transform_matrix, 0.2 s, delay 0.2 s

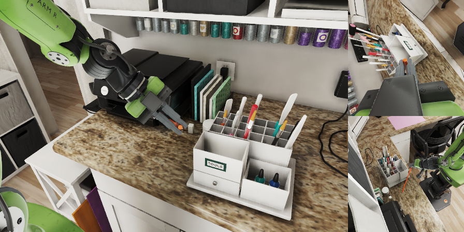R 398 -93 220, 26 -61 -75, -74 37 -56, 10. Camera 9 -318 553, 71 43 -56, 48 -87 -6
matrix: -0.623 -0.737 0.262 0.398 -0.698 0.371 -0.613 -0.093 0.354 -0.564 -0.746 0.220; gripper: 0.010

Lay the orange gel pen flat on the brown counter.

matrix: -0.769 -0.608 0.199 0.388 -0.616 0.620 -0.486 -0.082 0.172 -0.496 -0.851 0.178; gripper: 0.007
